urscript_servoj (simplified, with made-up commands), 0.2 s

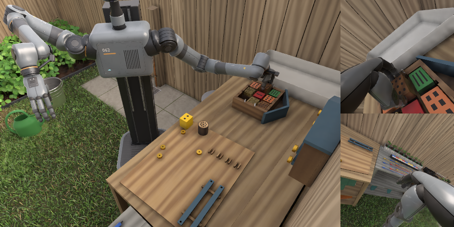R joints 51 126 -33 143 109 -46 28, 451 -260 324, 0 1 -100, 94 34 1, 96, tips 17 -13 122, 29 106 123, 6 107 125, -18 107 121. L joints -24 38 52 95 6 -104 83, 105 767 100, 1 0 -100, 72 -70 1, 47, tips 17 -14 124, 26 -78 125, 6 -78 125, -14 -43 56. Torso joints 630. Base. Camera 1196 232 946, -73 -1 -68, 3 100 -5
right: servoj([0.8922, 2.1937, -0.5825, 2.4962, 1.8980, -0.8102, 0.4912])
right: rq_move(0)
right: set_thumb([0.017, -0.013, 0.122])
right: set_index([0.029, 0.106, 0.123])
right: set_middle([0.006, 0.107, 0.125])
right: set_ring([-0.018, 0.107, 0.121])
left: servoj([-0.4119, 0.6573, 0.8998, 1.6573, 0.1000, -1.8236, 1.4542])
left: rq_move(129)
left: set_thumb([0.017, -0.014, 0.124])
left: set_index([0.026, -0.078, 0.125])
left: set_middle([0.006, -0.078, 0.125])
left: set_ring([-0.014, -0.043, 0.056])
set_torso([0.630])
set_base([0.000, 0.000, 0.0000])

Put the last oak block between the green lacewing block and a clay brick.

left: servoj([-0.4222, 0.6576, 0.8871, 1.6531, 0.1103, -1.8117, 1.4700])
left: rq_move(168)
left: set_thumb([0.021, -0.054, 0.112])
left: set_index([0.024, -0.057, 0.121])
left: set_middle([0.006, -0.057, 0.118])
set_base([0.000, 0.000, -0.0004])
